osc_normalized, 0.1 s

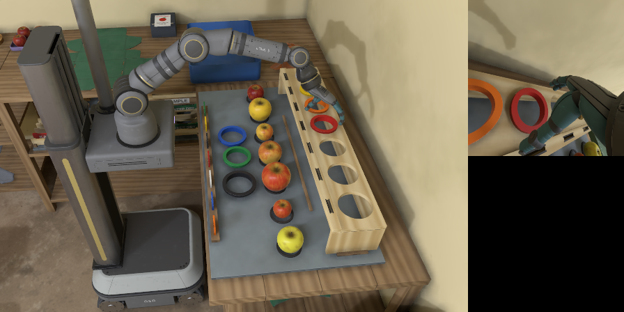R 674 -74 163, 2 -3 -100, 77 -64 3, 81, tips 13 -23 97, 18 101 97, 3 101 99. Base. Camera 281 -1105 1028, 7 71 -70, 100 -10 0

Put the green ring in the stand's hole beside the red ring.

[-0.005, -0.001, 0.004, 0.000, 0.000, 0.000, -1.00, 0.000, 0.000, 0.000, 0.000, 0.000, 0.000, 0.000, 0.000, 0.000, 0.000, 0.000, 0.000]
